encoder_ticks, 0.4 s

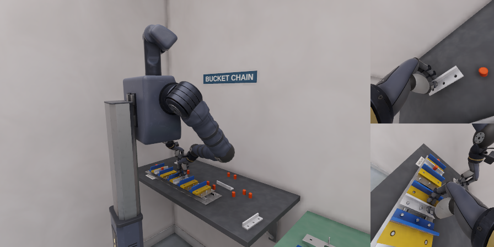R joints 42 -3 -93 75 57 -40 -20, 308 223 55, -1 6 -100, -11 99 6, 9, tips 15 34 124, 24 57 125, 8 58 125, -10 43 56, -22 42 51. L joints -17 59 -15 96 22 -32 48, 423 458 56, 4 0 -100, -98 -19 -4, 0, tips 15 -39 124, 24 -54 125, 6 -54 125, -10 -40 59, -21 -40 54. Torso joints 914. Base. Camera -323 -890 617, 50 85 -18, 86 -51 -2
2526,2017,990,2896,2692,1596,1819,9,15,34,124,24,57,125,8,58,125,-10,43,56,-22,42,51,1858,2718,1879,3145,2293,1686,2590,0,15,-39,124,24,-54,125,6,-54,125,-10,-40,59,-21,-40,54,914,0,0,2048

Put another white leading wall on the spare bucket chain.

2572,2110,1034,3090,2631,1499,1961,16,15,31,124,24,62,125,7,62,125,-10,40,61,-21,40,56,1756,2472,1997,3414,1961,1198,2906,0,18,-62,114,21,-44,120,6,-42,118,-10,-41,57,-21,-41,52,914,0,0,2048
